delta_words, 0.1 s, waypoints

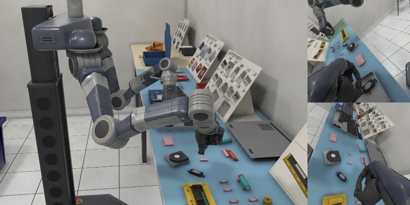R 157 507 871, 1 100 0, 41 -1 91, 0, tips 18 40 106, 19 50 107, 7 45 63, -10 43 56, -22 42 51. L 58 563 1276, 0 100 -3, -8 3 100, 0, tips 18 -40 106, 20 -50 108, 7 -44 66, -10 -41 59, -22 -40 54. Base. Camera 620, 0 36 93, 100 0 0

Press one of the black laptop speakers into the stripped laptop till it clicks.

R right 0 tipaway 0t503516489i504486489m500500500r500500500l500500500 L up 14 tipaway 0 open 1t501497499i500502498m500500500r500500500l501500500 B500500500
